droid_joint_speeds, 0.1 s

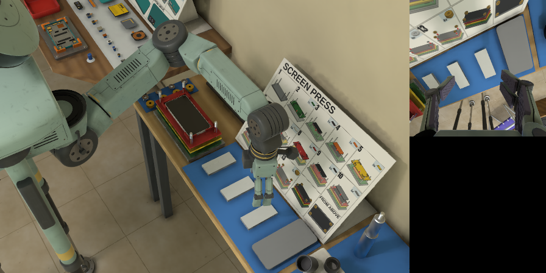R joints -15 109 84 103 70 91 -65, 599 -305 117, -1 0 -100, -42 -91 0, 91. Torso joints 530. Camera 154 -799 1099, 32 55 -77, 86 -51 -1

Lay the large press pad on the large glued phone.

[0.66, -0.01, 0.33, -0.55, 0.06, -0.12, -0.72, 0.24, 0.000]
